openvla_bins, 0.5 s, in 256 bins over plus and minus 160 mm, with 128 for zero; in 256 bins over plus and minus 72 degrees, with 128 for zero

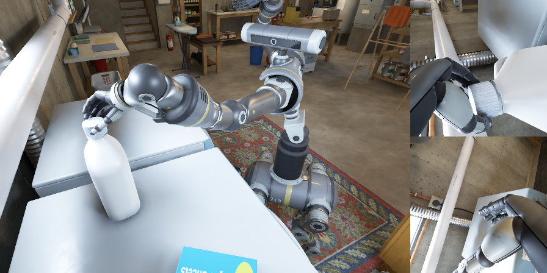R 172 -650 1036, -64 43 -64, -71 1 71, 81, tips 13 -10 103, 18 89 104, 3 90 105, -11 90 102, -24 88 86. L -265 -25 545, -68 72 14, 40 53 -75, 46, tips 6 -12 104, 15 -70 105, 1 -71 105, -13 -62 102, -23 -63 92. Camera 563, -2 -82 -57

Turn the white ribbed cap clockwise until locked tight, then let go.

128 128 128 128 128 128 255 128 128 128 128 128 128 128 128 128 128 128 128 128 128 128 128 122 125 127 112 117 195 131 138 129 129 120 128 128 121 128 128 118 128 128 117 128
